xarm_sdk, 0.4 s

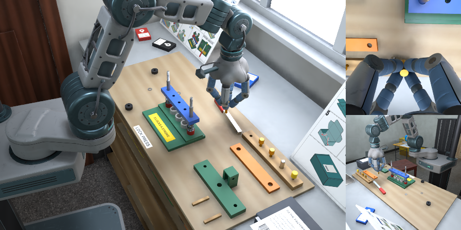R 608 -24 135, 1 0 -100, 56 83 0, 11, tips 0 -13 157, 15 0 157, 0 16 157, -15 0 157. Base. Camera 217 -793 826, 21 72 -66, 96 -29 -2
arm.set_servo_cartesian([607.7, -23.7, 135.0, 179.9, 0.6, 146.2])
arm.set_gripper_position(57)
arm.move_thumb(0.0, -13.3, 157.2)
arm.move_index(15.0, 0.0, 156.7)
arm.move_middle(0.0, 16.4, 156.9)
arm.move_ring(-14.7, 0.0, 156.9)
base.move(0.0, 0.0, 0.0)

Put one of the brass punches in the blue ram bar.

arm.set_servo_cartesian([529.7, 47.1, 166.3, 180.1, -0.1, 145.7])
arm.set_gripper_position(0)
arm.move_thumb(0.0, -3.4, 152.3)
arm.move_index(1.1, 0.0, 148.8)
arm.move_middle(0.0, 1.6, 149.1)
arm.move_ring(0.3, 0.0, 149.0)
